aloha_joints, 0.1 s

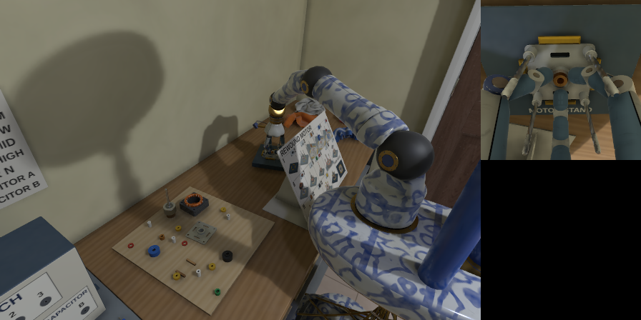R joints 29 70 -13 56 17 54 58, 578 -347 49, 5 1 -100, -19 -98 -2, 21, tips 0 -19 146, 16 9 146, -17 9 147. Torso joints 590. Base. Camera 64 634 681, 49 -69 -53, -82 -58 0
[0.501, 1.219, -0.223, 0.969, 0.298, 0.945, 1.019, 0.15, 0.000, -0.019, 0.146, 0.016, 0.009, 0.146, -0.017, 0.009, 0.147, 0.590, 0.000, 0.000, 0.000]

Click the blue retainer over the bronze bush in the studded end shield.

[0.501, 1.219, -0.223, 0.970, 0.298, 0.945, 1.018, 0.15, 0.000, -0.018, 0.146, 0.017, 0.009, 0.146, -0.016, 0.009, 0.147, 0.590, 0.000, 0.000, 0.000]
